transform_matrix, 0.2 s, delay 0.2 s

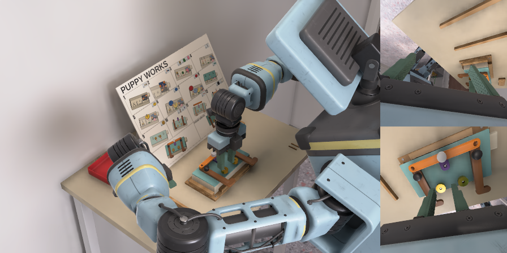R 446 107 80, -1 0 -100, -11 -99 0, 32. L 443 339 113, -34 -37 -86, 74 -67 -1, 110. Base. Camera -161 980 1068, 50 -59 -63, -77 -64 -1
right matrix: 0.994 -0.112 -0.005 0.446 -0.112 -0.994 -0.004 0.107 -0.005 0.005 -1.000 0.080; gripper: 0.032
left matrix: 0.573 0.744 -0.344 0.443 0.645 -0.668 -0.370 0.339 -0.505 -0.010 -0.863 0.113; gripper: 0.110
base: 0.000 0.000 0.000

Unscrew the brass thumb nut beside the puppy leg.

right matrix: 0.564 -0.826 -0.010 0.445 -0.826 -0.564 -0.002 0.113 -0.004 0.009 -1.000 0.071
left matrix: 0.573 0.744 -0.344 0.443 0.645 -0.668 -0.370 0.339 -0.505 -0.009 -0.863 0.113
